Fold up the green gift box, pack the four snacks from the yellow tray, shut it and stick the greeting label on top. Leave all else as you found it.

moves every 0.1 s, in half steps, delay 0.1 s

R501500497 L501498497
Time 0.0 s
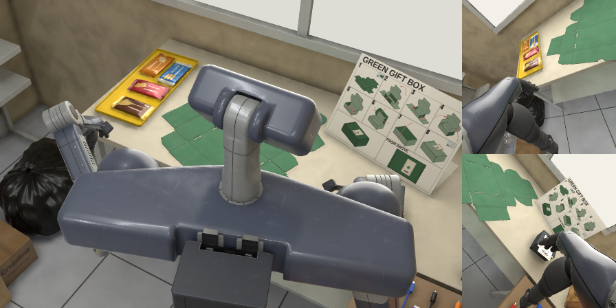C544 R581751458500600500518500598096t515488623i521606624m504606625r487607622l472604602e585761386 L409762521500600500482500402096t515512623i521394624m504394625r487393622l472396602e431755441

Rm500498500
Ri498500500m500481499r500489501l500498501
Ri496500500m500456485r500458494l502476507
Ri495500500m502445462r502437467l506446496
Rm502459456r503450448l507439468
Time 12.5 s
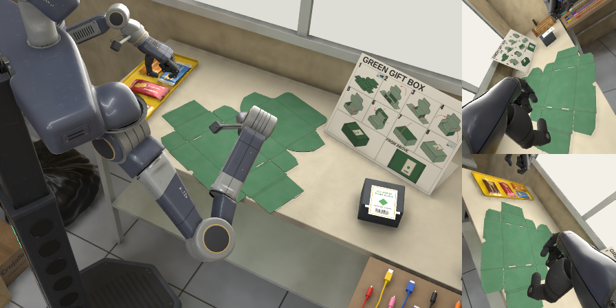C544 R512754521498599513490487599019t517523606i517571607m506543574r490540566l478539559e492734422 L450754593512599497404512525020t517477606i517429607m506456574r490460566l479461559e349735596

hold
hold
hold
R499504498 L499504498
R497514499e501516502 L497514499e501516502
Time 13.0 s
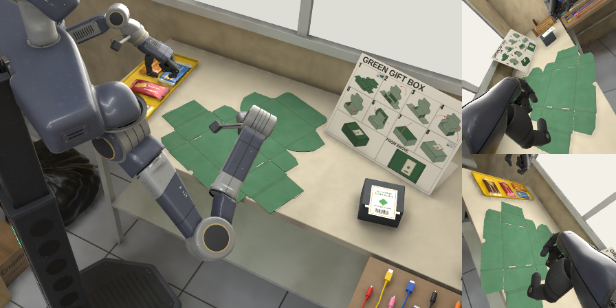C544 R512754521498599512490487599019t517523606i517571607m506543574r490540566l478539559e491734423 L450754593512599497404512525020t517477606i517429607m506456574r490460566l479461559e349735596

R497528499e503530501 L497528499e501530502
R497538499e503540501 L499538498e501540502
R499548498e498546501 L499548498e501546497
R499552498e496548502 L499552498e500548496
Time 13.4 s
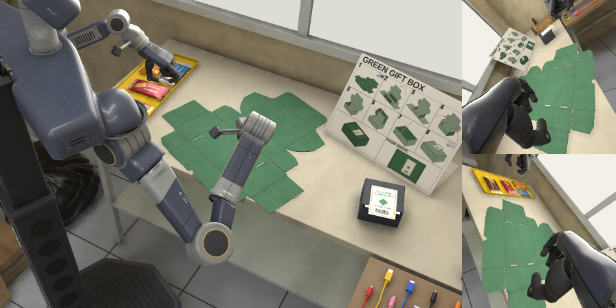C544 R512761521498599512490488599019t517523606i517571607m506543574r490540566l478539559e491742423 L450761593512599497404512525020t517477606i517429607m506456574r490460566l479461559e349743596

R499546498e498544501 L497544499e501544497
R497540499e501540502 L497540499e501540502
R497538499e503540501 L497540499e501540502
R497542499e501542502 L500542500e503542501
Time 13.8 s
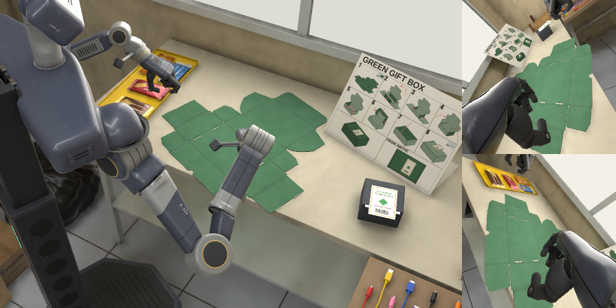C544 R512771521498599512490487599019t517523606i517571607m506543574r490540566l478539559e491752423 L450772593512599497404512525020t517477606i517429607m506456574r490460566l479461559e348753595

R499540498e501540502 L500540500e503542501
R499538498e503538501 L499538498e501540502
R499538498e503540501 L497538499e501540502
R497540499e501542502 L497540499e501542502
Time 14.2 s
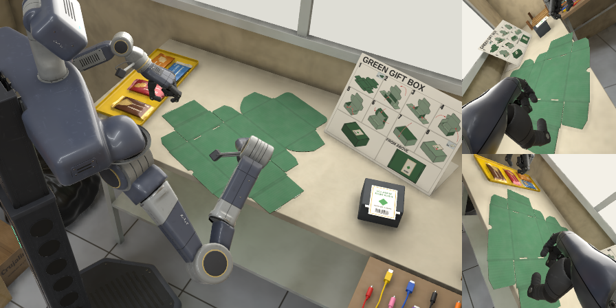C544 R512780521498599512490488599019t517523606i517571607m506543574r490540566l478539559e491761423 L450781593512599497404512525020t517477606i517429607m506456574r490460566l479461559e349762595

R497540499e501542502 L497540499e501542502
R497534499e504538500 L499534498e502538504
R499522498e507528501 L499522498e503528507
Re505514502 Le503514505
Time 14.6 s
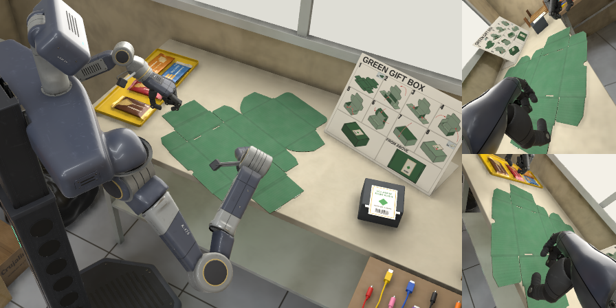C544 R512789521498599512490488599019t517523606i517571607m506543574r490540566l478539559e491769422 L450789593512599497404512525020t517477606i517429607m506456574r490460566l479461559e349770596

hold
R497500499 L497500499
hold
hold
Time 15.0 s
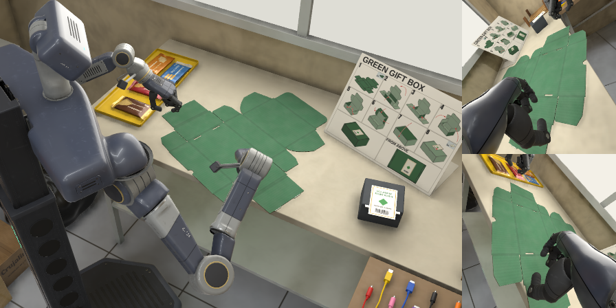C544 R512789521498599512490488599019t517523606i517571607m506543574r490540566l478539559e491769423 L450789593512599497404512525020t517477606i517429607m506456574r490460566l479461559e349770596

R502522499 L540508491502500504500
R503542497 L580516483501500506500
R506550495500502500500 L598520479502502508500
R506550495 L596520480503502507500
